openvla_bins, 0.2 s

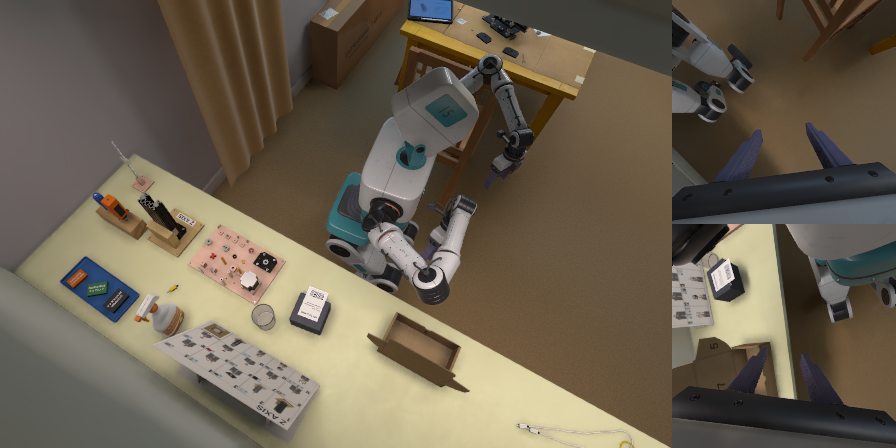R 307 125 1404, -33 69 65, 66 -33 68, 61. L 642 -174 1626, -1 47 88, 84 -48 26, 80. Base. Camera 2233, 1 -46 -89

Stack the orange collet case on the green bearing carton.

128 128 128 128 128 128 121 128 128 128 128 128 128 159 99 128 126
